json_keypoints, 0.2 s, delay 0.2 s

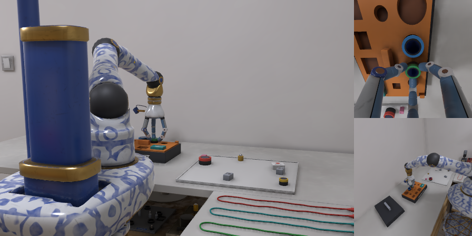R 620 98 70, -1 2 -100, 84 -54 -2, 29, tips 0 -22 147, 19 11 146, -21 12 147. Base. Camera -862 -522 401, 93 32 -15, 33 -94 -1
{"arm": {"points": [621.9, 95.8, 189.9, 599.4, 111.6, 70.5, 640.9, 84.8, 69.4], "thumb": [0.0, -22.2, 146.6], "index": [19.4, 11.3, 146.2], "middle": [-20.5, 11.5, 146.6]}, "base": [0.0, 0.0, 0.000]}

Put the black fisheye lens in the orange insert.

{"arm": {"points": [621.9, 95.7, 186.9, 605.6, 107.5, 67.3, 634.8, 88.6, 66.5], "thumb": [0.0, -16.7, 144.6], "index": [14.3, 8.2, 144.2], "middle": [-14.3, 6.9, 144.3]}, "base": [0.2, -0.2, 0.000]}
